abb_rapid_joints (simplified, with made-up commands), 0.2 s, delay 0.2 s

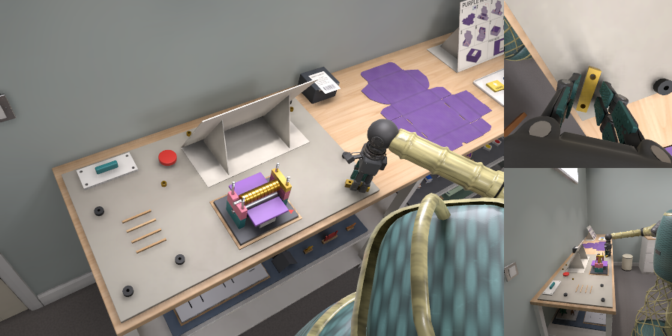R joints 130 108 42 118 -105 -88 -23, 452 -631 41, 0 0 -100, 62 -78 0, 36. Torso joints 728. Base. Camera 130 248 1097, 43 -46 -78, -65 -76 10
MoveAbsJ [130.5,108.3,41.6,118.3,-105.1,-87.5,-22.9], v10, fine, tool0;
g_MoveTo 36.2;
Set_torso [728.2];
Set_base [0.0,0.0,0.0];

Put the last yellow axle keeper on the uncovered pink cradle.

MoveAbsJ [130.5,108.3,41.6,118.3,-105.0,-87.5,-23.0], v10, fine, tool0;
g_MoveTo 9.2;
